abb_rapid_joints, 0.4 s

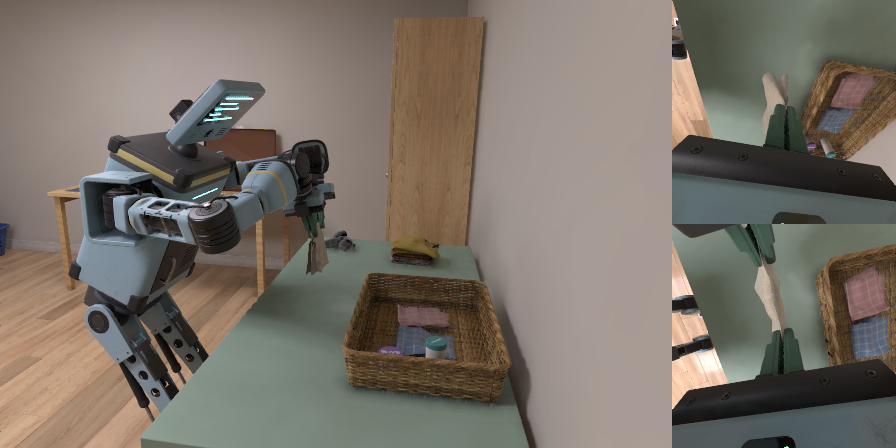R joints 114 28 -70 103 -94 91 -17, 507 -54 249, 20 26 -94, 98 0 21, 3. L joints 124 26 -83 102 92 -85 -15, 506 45 247, 20 -20 -96, 98 -1 21, 3. Torso joints 424. Base. Camera 821 -1345 622, -18 95 -25, 98 19 1
T_ROB_R: MoveAbsJ [114.0,27.9,-70.4,103.4,-93.6,91.0,-17.0], vmax, fine, tool0;
T_ROB_R: g_MoveTo 3.2;
T_ROB_L: MoveAbsJ [123.9,26.5,-82.7,101.7,91.8,-85.3,-15.3], vmax, fine, tool0;
T_ROB_L: g_MoveTo 2.7;
Set_torso [424.2];
Set_base [0.0,0.0,0.0];

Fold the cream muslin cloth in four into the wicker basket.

T_ROB_R: MoveAbsJ [113.8,28.3,-70.3,103.1,-93.6,90.8,-17.6], vmax, fine, tool0;
T_ROB_R: g_MoveTo 1.0;
T_ROB_L: MoveAbsJ [123.9,25.9,-82.8,100.8,91.7,-85.3,-15.6], vmax, fine, tool0;
T_ROB_L: g_MoveTo 0.8;
Set_base [9.6,-8.2,0.0];
